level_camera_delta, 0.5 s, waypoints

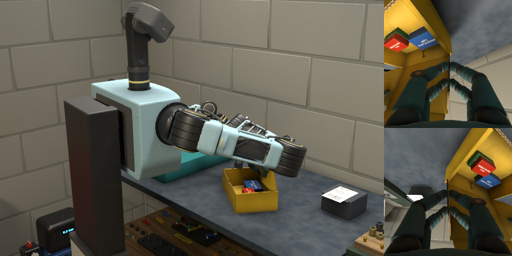R 253 652 1564, 49 82 29, -60 7 80, 0, tips 19 -7 131, 19 7 131, -19 9 131, -19 -5 131. L 209 662 1815, 68 72 -15, 29 -7 96, 0, tips 19 9 130, 19 -6 131, -19 -6 131, -19 8 130. Base. Camera 1669, 0 30 95, 100 1 0

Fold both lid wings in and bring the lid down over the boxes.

R506500496502495499500t500508496i500486494m500487494r500509496 L470500480498471499500t500492497i500510495m500512494r500490495 B500500500
